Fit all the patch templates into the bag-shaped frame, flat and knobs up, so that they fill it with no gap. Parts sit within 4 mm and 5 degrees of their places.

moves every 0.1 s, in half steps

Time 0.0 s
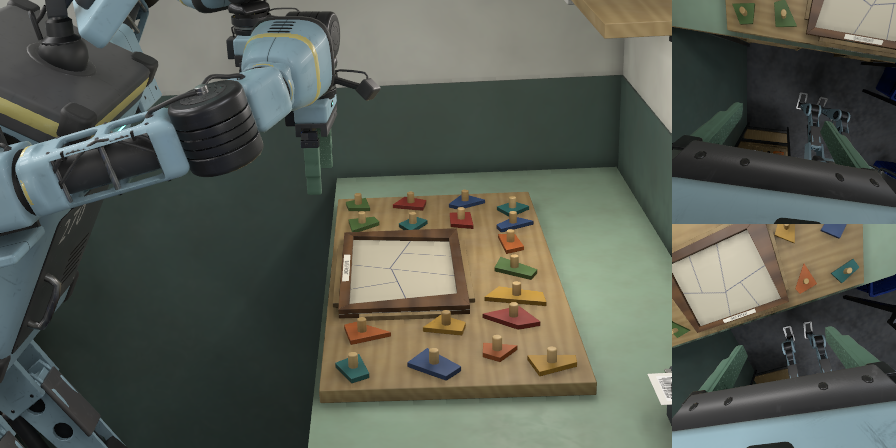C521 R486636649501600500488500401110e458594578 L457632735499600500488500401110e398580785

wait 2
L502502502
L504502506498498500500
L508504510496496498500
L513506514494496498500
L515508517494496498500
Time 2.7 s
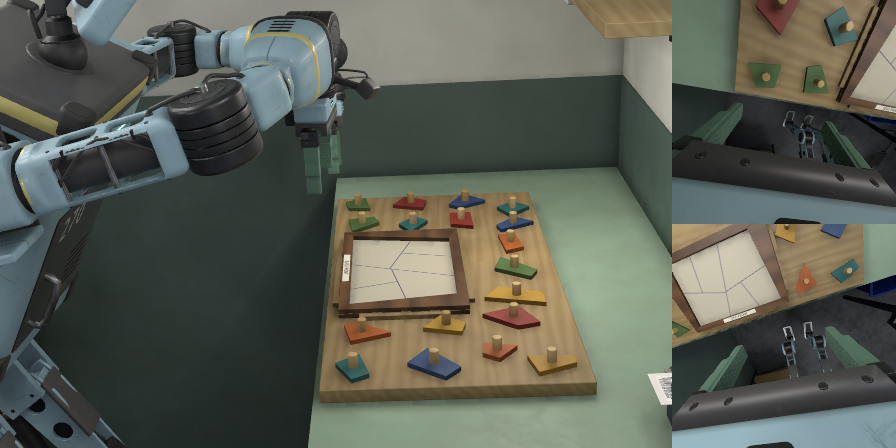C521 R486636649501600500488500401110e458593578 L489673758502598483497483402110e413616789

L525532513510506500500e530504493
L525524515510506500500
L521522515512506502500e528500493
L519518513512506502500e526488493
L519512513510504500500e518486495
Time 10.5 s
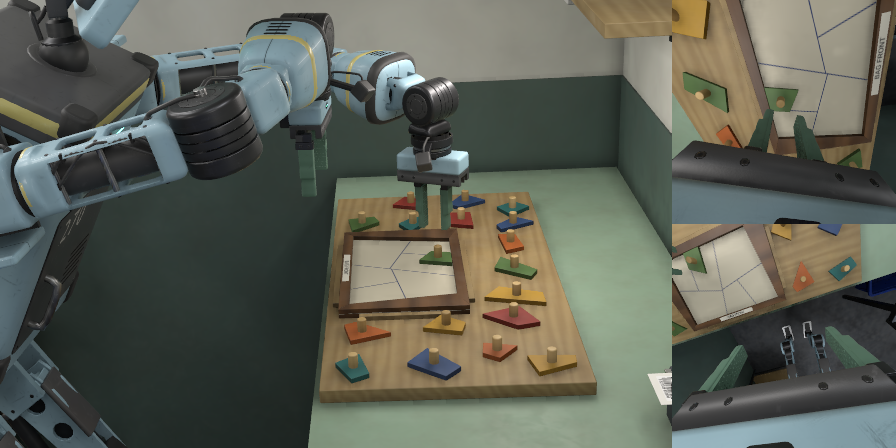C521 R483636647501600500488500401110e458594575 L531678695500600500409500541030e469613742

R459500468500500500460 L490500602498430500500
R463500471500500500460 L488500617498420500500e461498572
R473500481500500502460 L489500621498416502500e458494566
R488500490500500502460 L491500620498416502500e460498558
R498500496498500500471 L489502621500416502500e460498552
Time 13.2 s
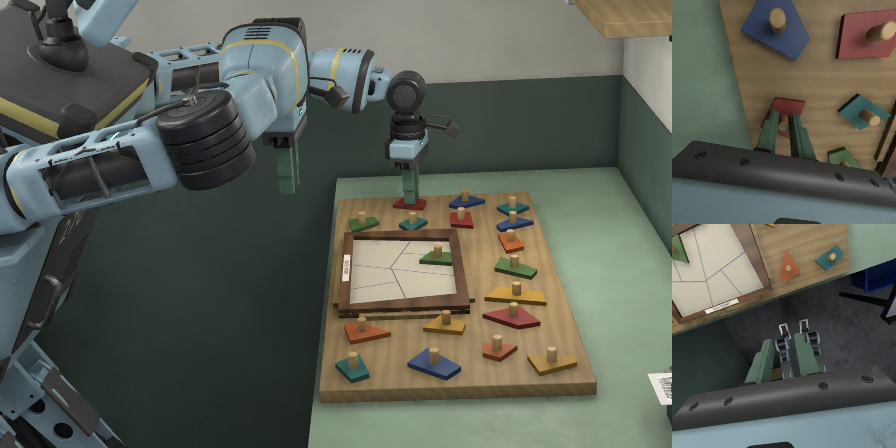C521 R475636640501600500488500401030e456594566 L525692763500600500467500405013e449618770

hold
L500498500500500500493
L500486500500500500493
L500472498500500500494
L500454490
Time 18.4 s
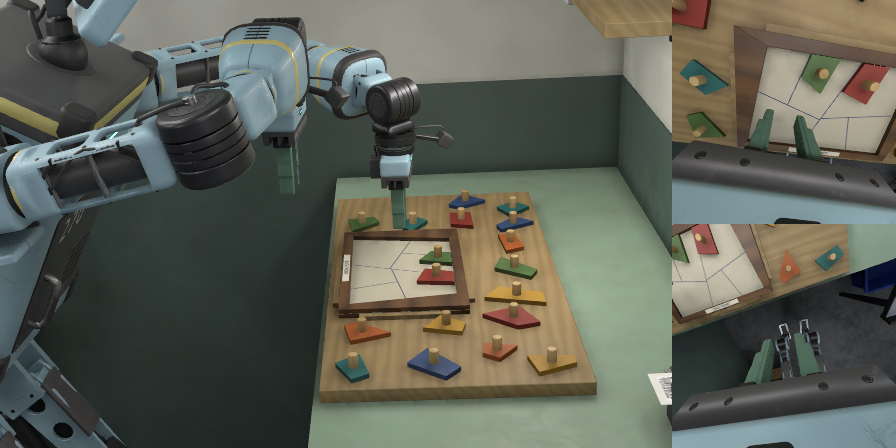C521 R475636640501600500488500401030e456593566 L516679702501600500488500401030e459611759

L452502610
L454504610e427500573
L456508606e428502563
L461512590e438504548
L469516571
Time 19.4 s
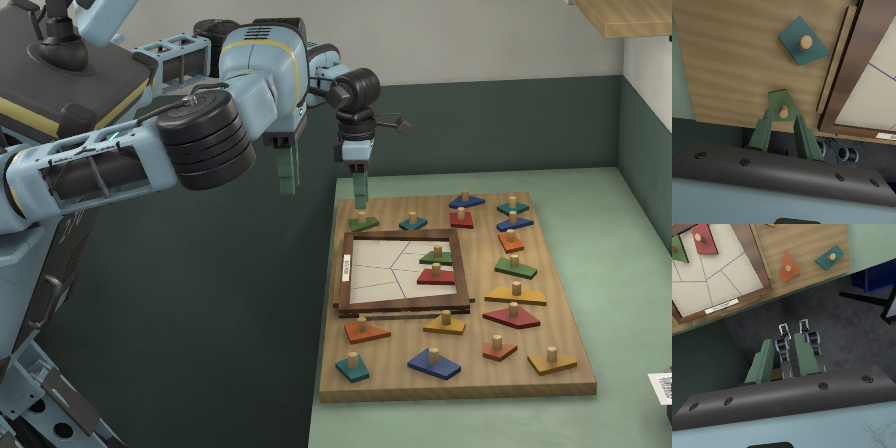C521 R475636640501600500488500401030e456594566 L500683740500600500488500401030e435613780

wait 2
L502508500
L502516500
L500526500
L500532500
L500530500
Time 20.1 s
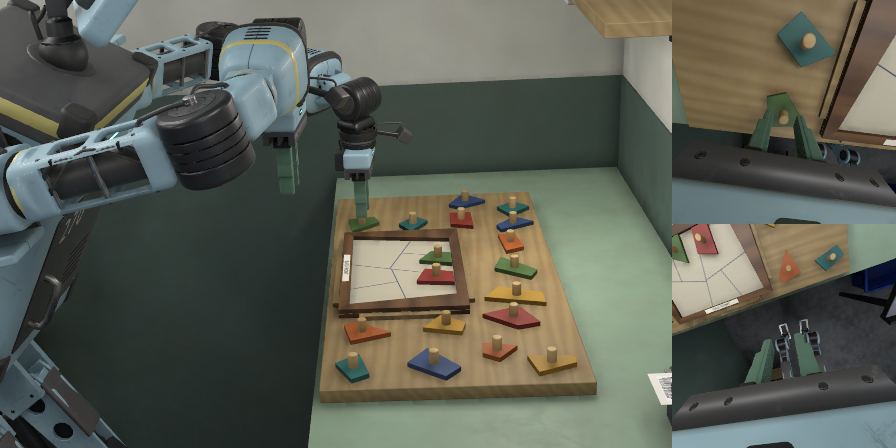C521 R475636640501600500488500401030e456594566 L500687739500600500488500401030e436615780

L500524500
L500514500
L500504500500500500482
hold
hold
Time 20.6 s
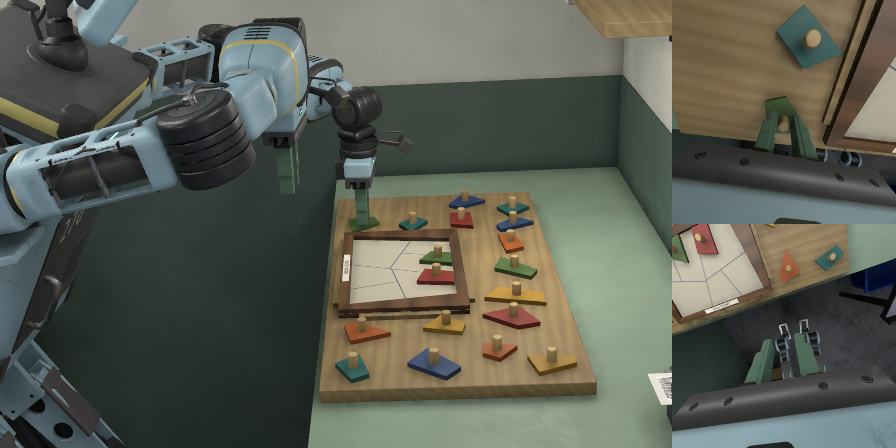C521 R475636640501600500488500401030e456594566 L501692739500600500488500401013e437616779

L500500500
L500498500500500500493
L500488500500500500493
L500474498500502500494
L502456488500510500500
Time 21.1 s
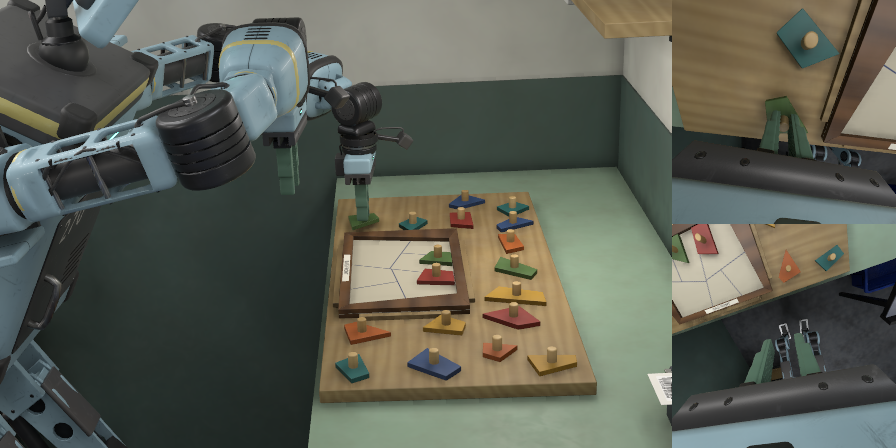C521 R475636640501600500488500401030e456594566 L501690739500600500488500401012e436615780

L507444474500524500500
L516454443500552500500e535480477
L523474415500578500500e551482464
L528488395502594500500e566490447
L530496387502602498500e570494437
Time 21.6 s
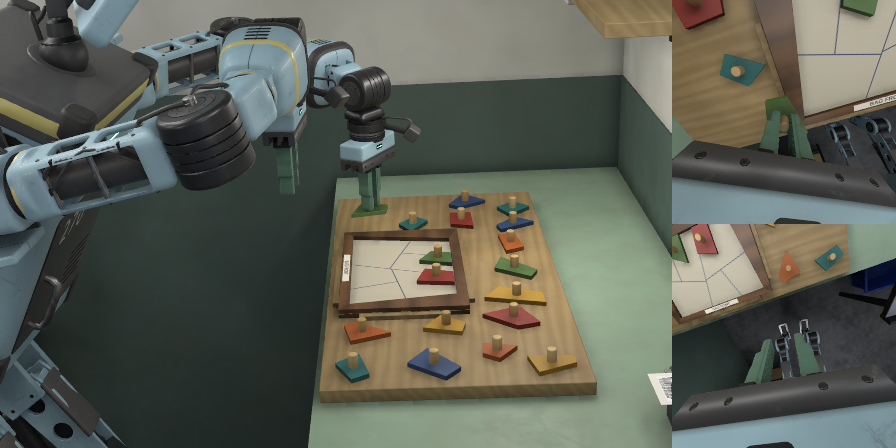C521 R475636640501600500488500401030e456593566 L505679722500600500437500423012e447611772

L530500383500608498500e569496429
L532500383500608498500e569500421
L532500383500608498500e565504415
L530498385500606500500e559502410
L528502393500598498500e549504412
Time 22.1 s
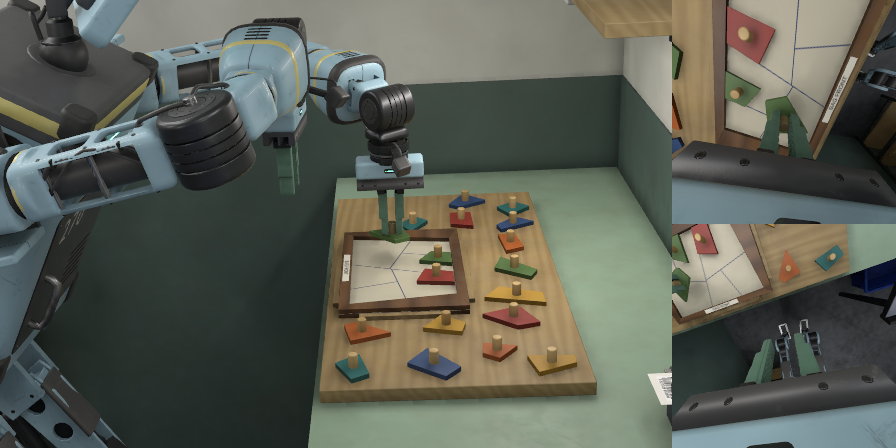C521 R475636640501600500488500401030e456593566 L513679690499600500401499513012e465611749

L525512407500586498500e539508418
L518520437500560498500
L509528468500534498500
L504528488
L502520498500504500500
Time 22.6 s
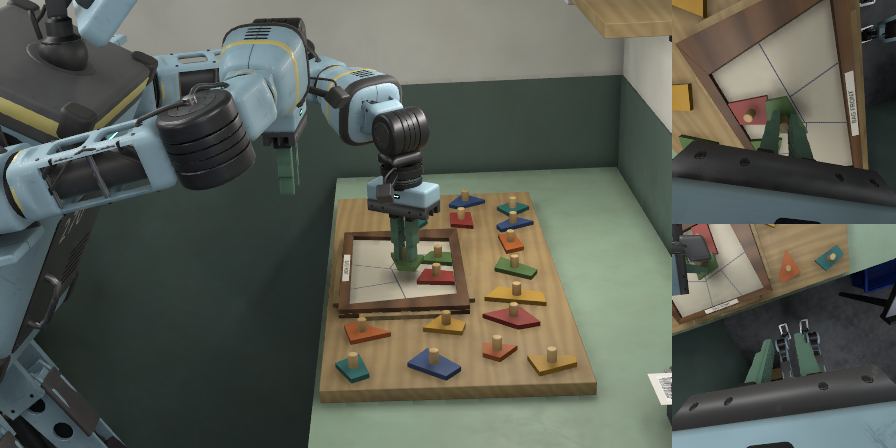C521 R475636640501600500488500401030e456593566 L517684675500600500418500558012e471614736

L500512500
L500504500
hold
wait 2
L498500500500498500500
L496502500
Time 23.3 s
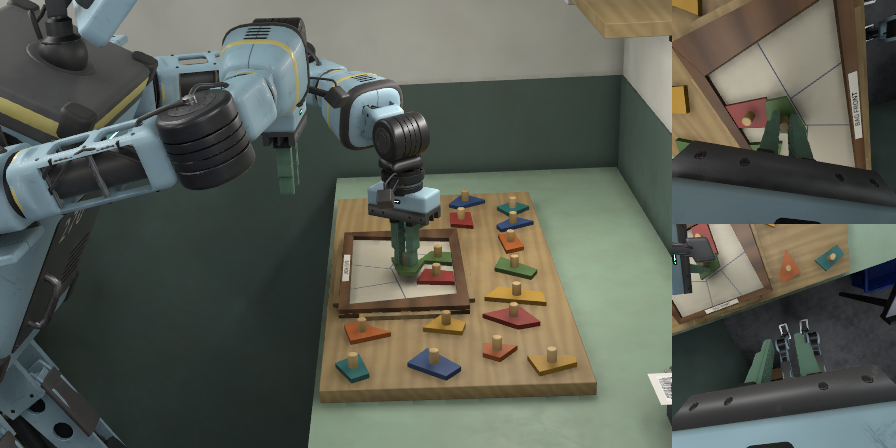C521 R475636640501600500488500401030e456593566 L517686674500600500419500558012e471615736

hold
L500506502
L500510500
L500514500
L502514500
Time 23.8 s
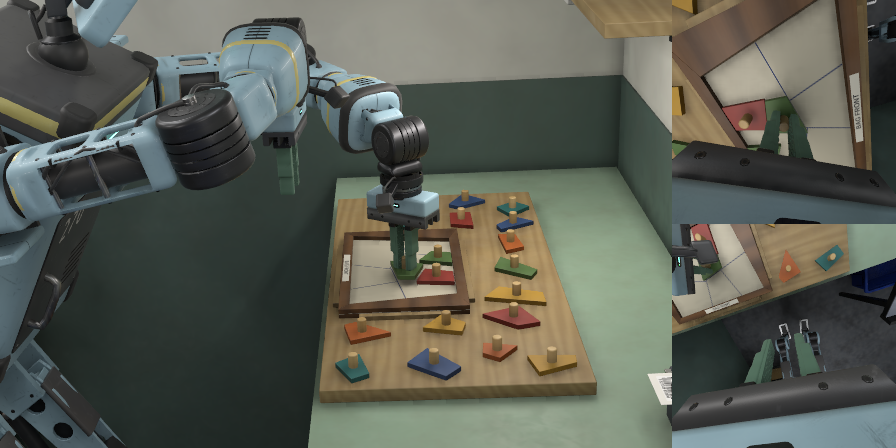C521 R475636640501600500488500401030e456593566 L517688675500600500418500558012e471616736

L504512500
L502506498
L500502498500500500510
L500500500500500500509
hold
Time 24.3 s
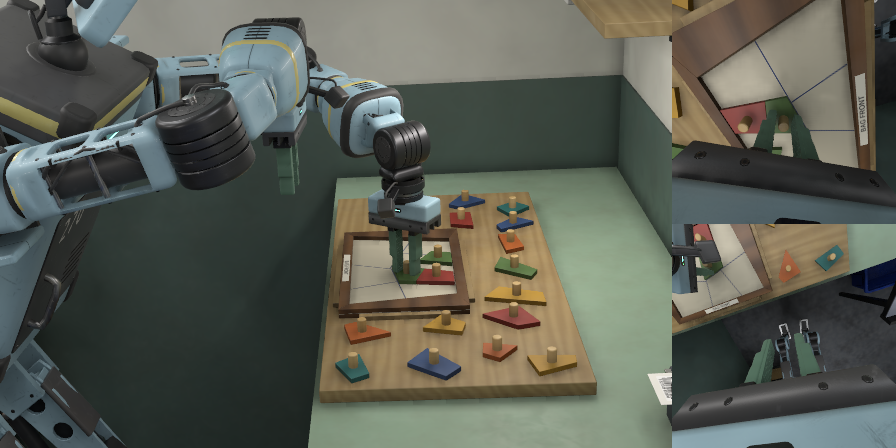C521 R475636640501600500488500401030e456593566 L517690674500600500418500558022e471617735

L500500500
L500498500
L500488500
L500474500
L500458500
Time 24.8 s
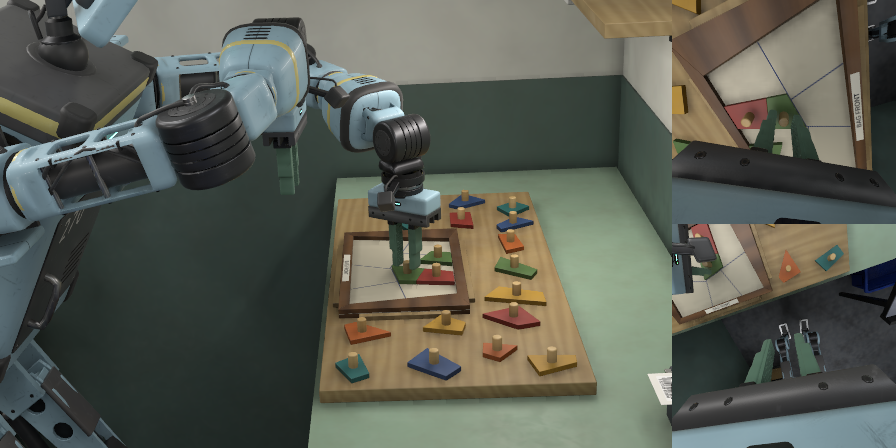C521 R475636640501600500488500401030e456593566 L517686675500600500418500558021e471616735

L498448500500500500509
L500458498
L500476500
L500490500
hold
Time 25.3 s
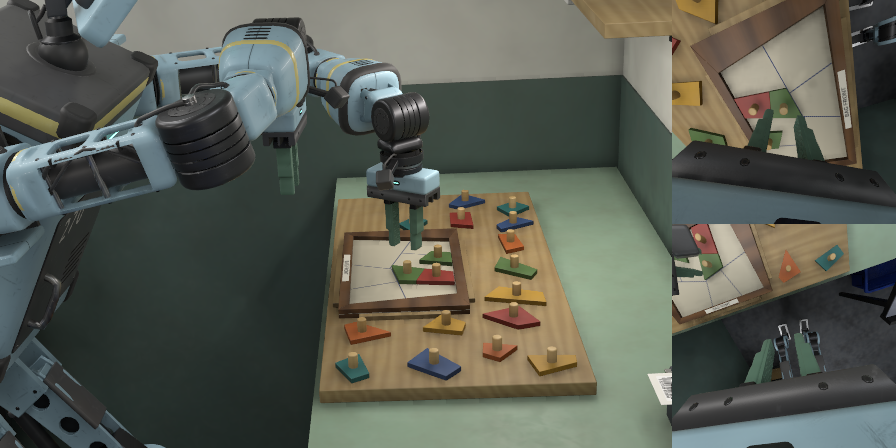C521 R475636640501600500488500401030e456593566 L517678674500600500418500558030e471612736

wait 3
B502502501
B508507505
B517514510
B526521515
B532527519
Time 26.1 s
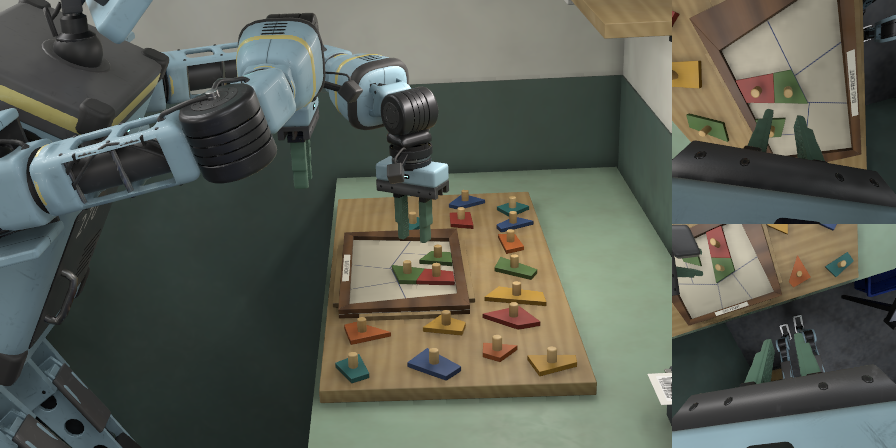C521 R482636648501600500490501400030e466593573 L523678683500600500417500555030e476612744

B537531521
L500500502 B539533523
B539533523
B537532522
B534529520
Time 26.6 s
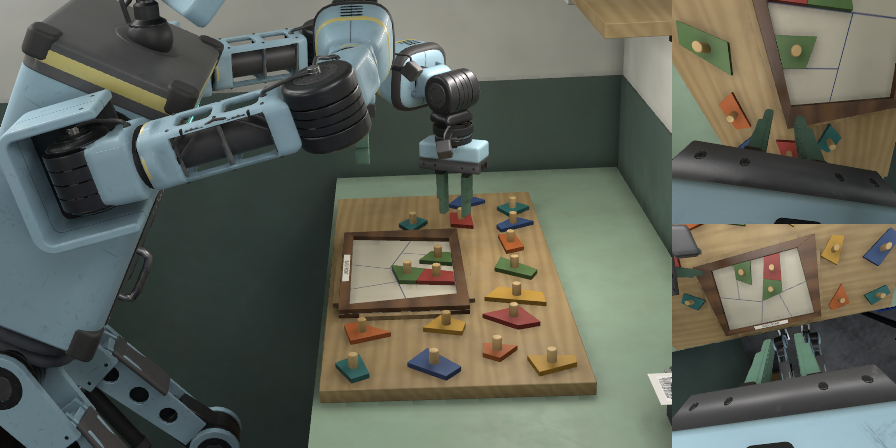C521 R503636671501600500498500400030e494593597 L541678709500600500413500549030e490612768

B528524517
B521518513
B513510507
hold
hold
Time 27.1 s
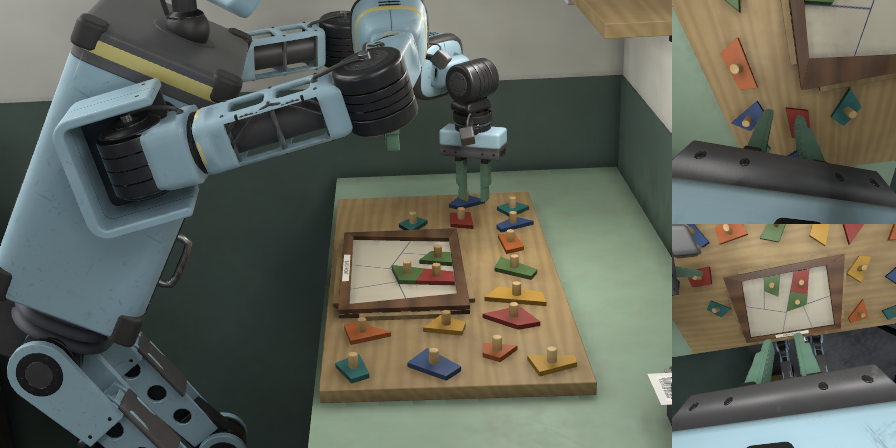C521 R515637686501600500503500400030e507593610 L551679726500600500411500545030e496612780

hold
hold
hold
hold
hold
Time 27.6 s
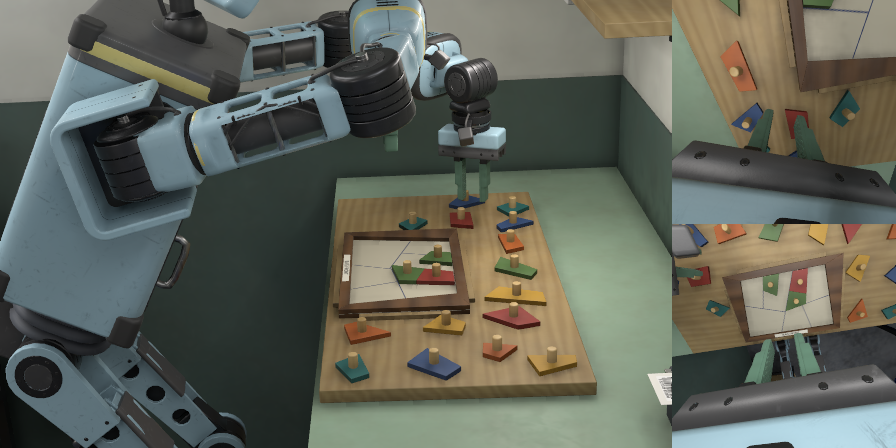C521 R514636685501600500503500400030e507593609 L550678725500600500411500545030e495612780

hold
hold
R506504496500506500500 L506500494500494500500
R511508486500514500500 L515500481500482500500
R529522465500534502500 L534504459500460500500
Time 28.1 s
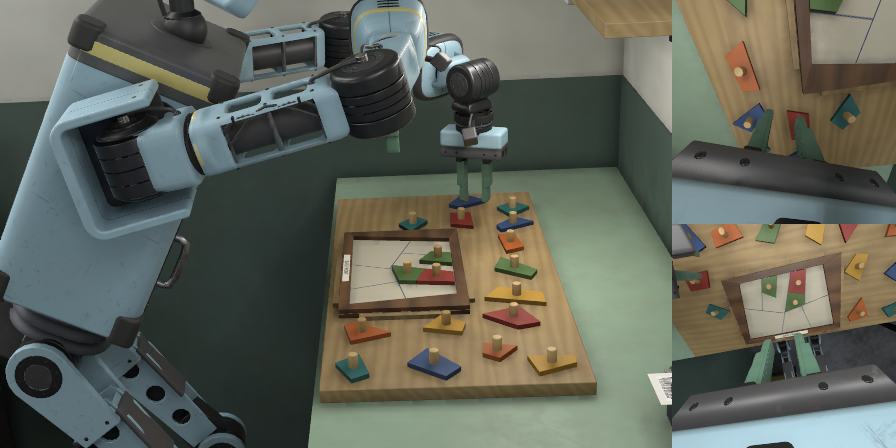C521 R515637684501600500498500400030e507594608 L552678724500600500408500539030e497612777

R546538444500556502500 L554508440500442500500
R561554428500574500500 L560514434500436500500
R569564421500582500500 L554520440500440500500
R571570419500584500500 L535518461500460500500
R571572419500586500500 L515514483500480498500
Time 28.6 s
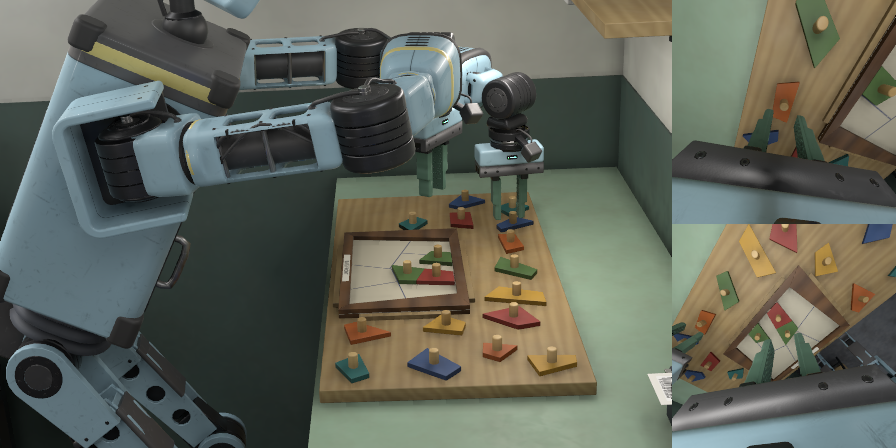C521 R532652665500600500436500423030e506602593 L565682709499600500401499490030e504617756

R569572417498586500500e488532450 L506508496
R571572417498586500500e488526460
R571572419500584498500
R567572421500582498500
R558568434500568500500
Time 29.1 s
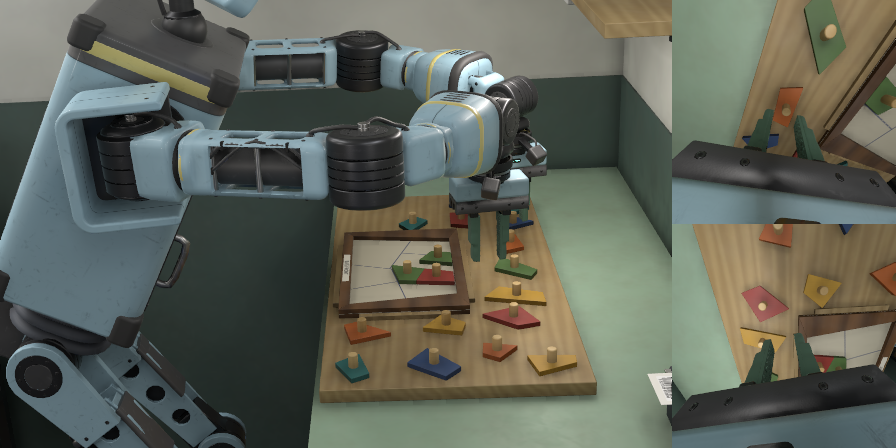C521 R551672643499600500400500494030e503611582 L565683708500600500401500487030e504617755

R544558450500552500500
R525542473498530498500
R510528490498512498500
R502514498
hold
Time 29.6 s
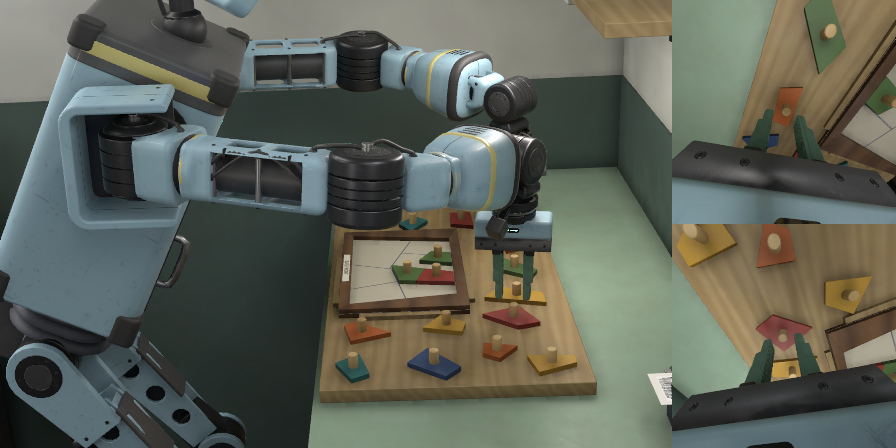C521 R557682635500600500402500520030e503617582 L565683708500600500401500487030e504617755

hold
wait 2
L498508498
L498518496
L498530496e502510494
L500536498e502512492
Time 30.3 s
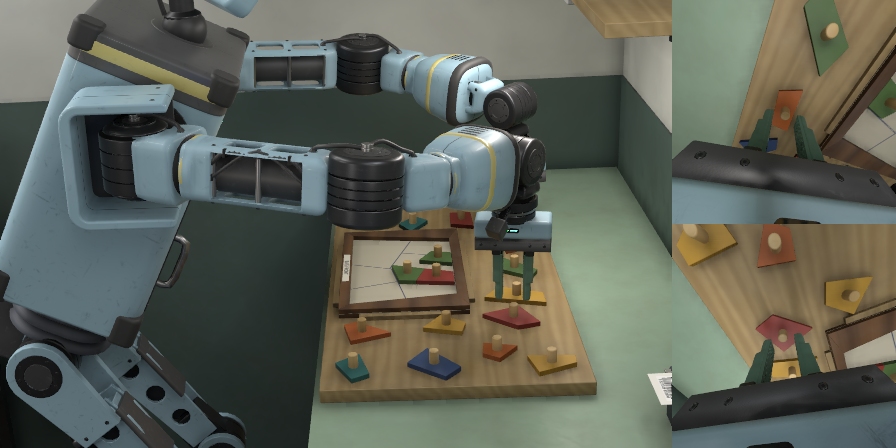C521 R557682635500600500402500520030e503617582 L565686708500600500401500487030e504619754

L500534498
L500526498
L500514500
L500504500500500500481
hold
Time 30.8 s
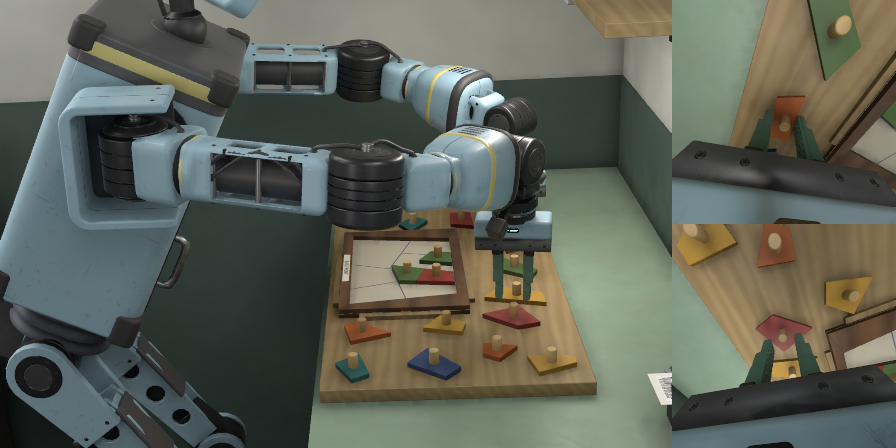C521 R557682635500600500402500520030e503617582 L565692707500600500401500487022e504621753

hold
hold
L500498502500500500493
R500496498 L500488500500500500493
R500492494 L498472498500498500494
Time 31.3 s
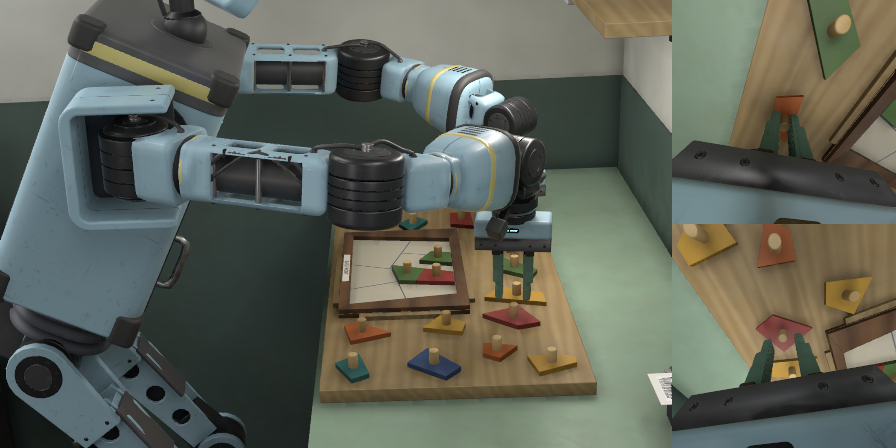C521 R557682635500600500402500520030e503617582 L565691707500600500401500487012e504621753

R500484488 L488452492500490500500
R499482484 L475440483498478502500
R497486482 L453454464498458502500
R497492484 L434474450500440502500e497474516
R500496488 L424488443500430502500e498478508
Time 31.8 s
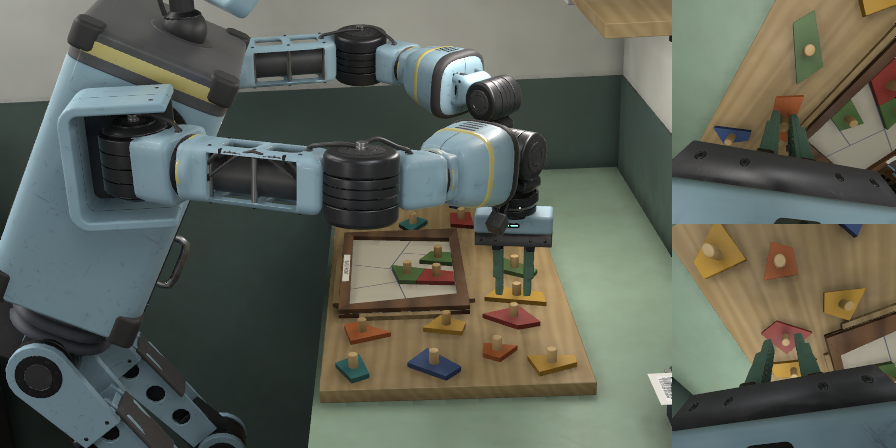C521 R557679632500600500402500520030e501615579 L557681702500600500407500464012e504614758

L420496439500424502500
L418502437500422502500
R500500500 L416508437500422502500
L422512441500426500500e503498482
L444522458500446500500e503504482
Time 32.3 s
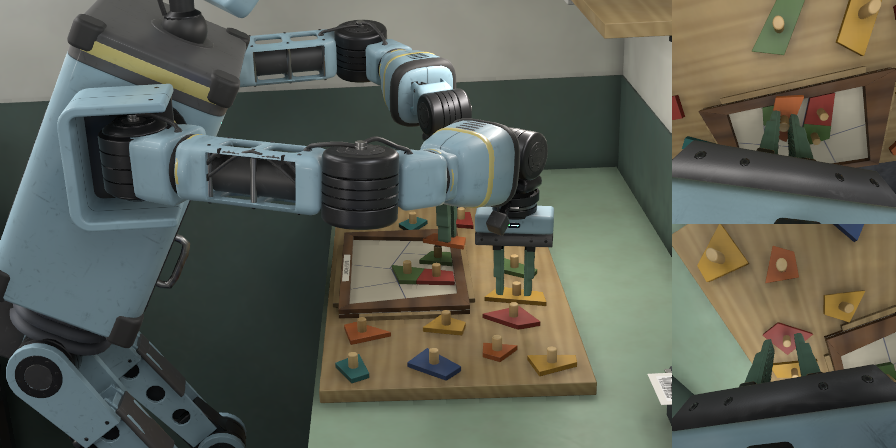C521 R557678631500600500402500520030e501615578 L533681684500600500459500409012e504612755

L471528477498470502500e502512490
L490526492498488502500
L498520498
L500512500
hold
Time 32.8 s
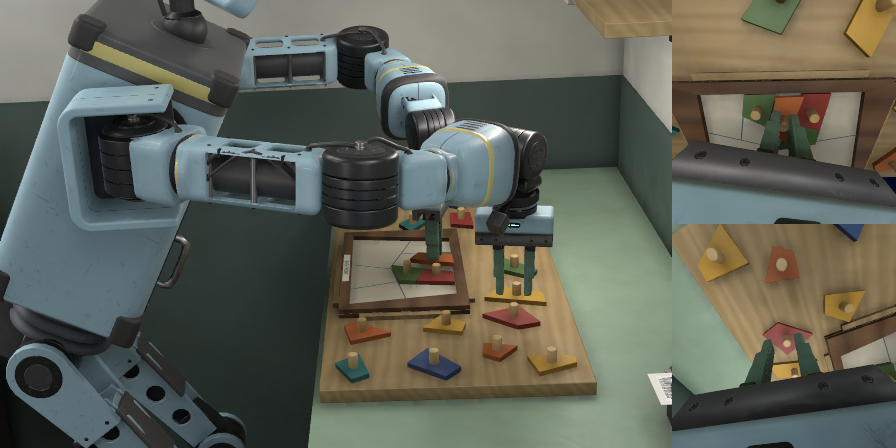C521 R557678631500600500402500520030e501615578 L529686681500600500471499404012e504615753

hold
hold
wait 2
L500502502500502500500
L500504502500504500500
L500508502
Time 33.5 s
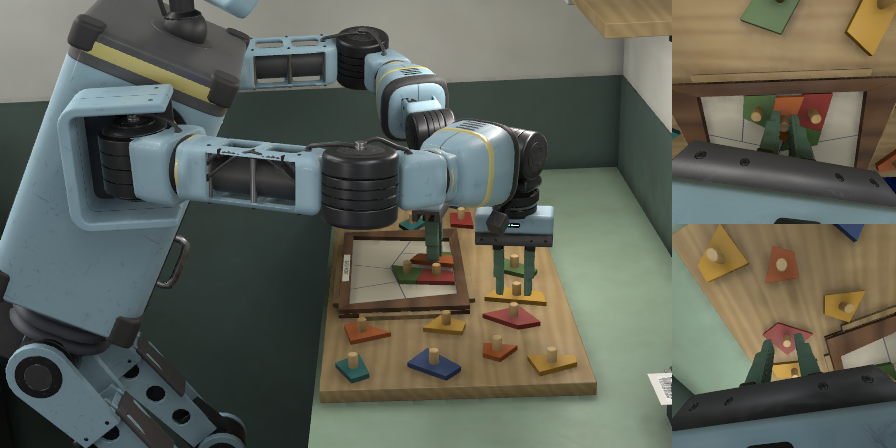C521 R557678631500600500402500520030e501615578 L529687681500600500470499405012e504615753

L500510500
L500510500
L500510500
L502510500
hold
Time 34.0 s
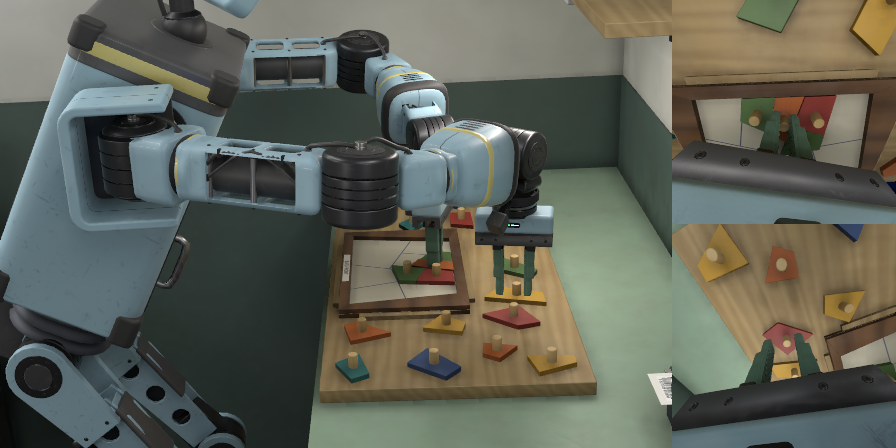C521 R557678631500600500402500520030e501615578 L529689681499600500470499405012e504617753

hold
L500500500500500498510
L500500500500500500508
hold
hold
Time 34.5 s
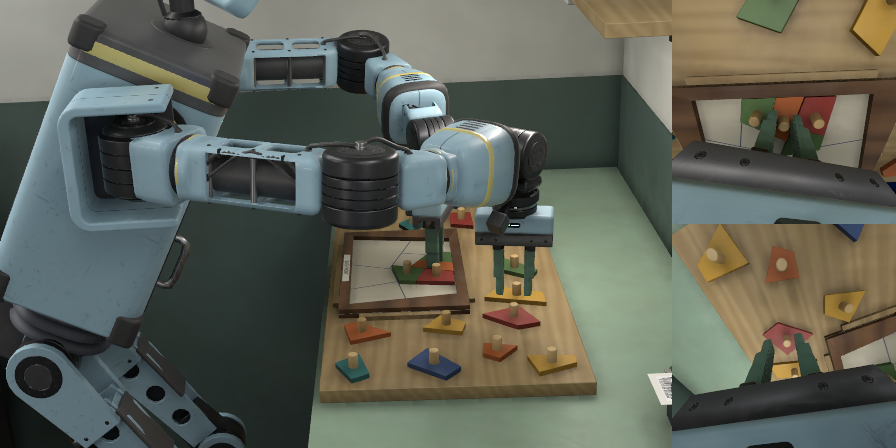C521 R557678631500600500402500520030e501615578 L529690681499600500470499405020e504617753

hold
R500500502 L500494500
R500502506 L500482500
R503506514 L502466506
R503512524 L505452518500500500510
R501516522 L510452544
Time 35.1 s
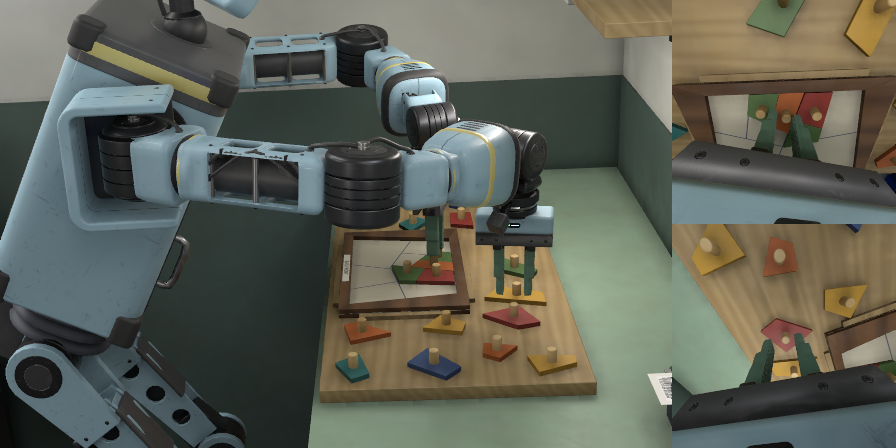C521 R557680634500600500402500520030e502616581 L530683683500600500470499405021e504614755

R501518514 L517468575e484476565
R500514506 L524486601e477482579
L528494613500500500500e471492583
L528498617e465498583
L529500619e463500577
